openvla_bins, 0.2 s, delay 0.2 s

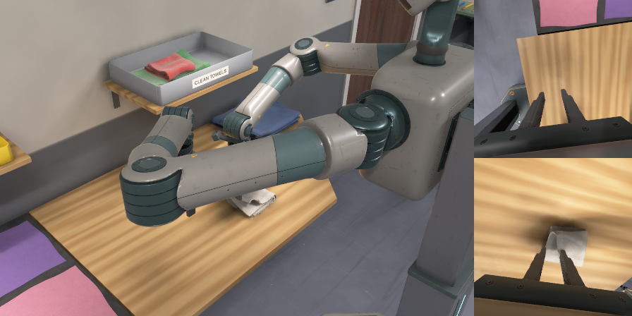R 20 110 1515, 7 78 62, 68 -49 55, 36. L -141 129 1242, 0 83 56, -73 -38 56, 43. Base. Camera 1015, 0 -83 -56

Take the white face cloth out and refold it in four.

141 132 132 125 126 131 78 128 128 128 128 128 128 85 128 128 128
